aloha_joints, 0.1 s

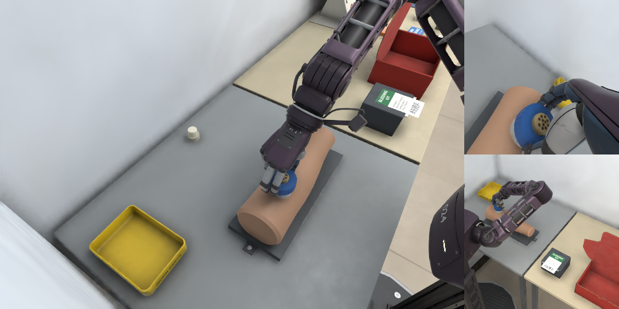R joints 130 34 -128 126 106 -26 7, 391 0 916, 1 -1 -100, 31 95 -1, 51, tips 11 6 104, 20 69 105, 5 70 105, -9 34 48, -18 34 44. Torso joints 537. Camera 338 332 1368, 28 -59 -76, -90 -43 0
[2.267, 0.593, -2.233, 2.193, 1.851, -0.454, 0.124, 0.63, 0.011, 0.006, 0.104, 0.020, 0.069, 0.105, 0.005, 0.070, 0.105, -0.009, 0.034, 0.048, -0.018, 0.034, 0.044, 0.537]

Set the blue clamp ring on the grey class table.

[1.995, 0.682, -1.928, 2.056, 2.087, -0.747, -0.432, 0.45, 0.010, 0.023, 0.102, 0.019, 0.060, 0.104, 0.005, 0.061, 0.103, -0.009, 0.035, 0.047, -0.018, 0.035, 0.043, 0.537]
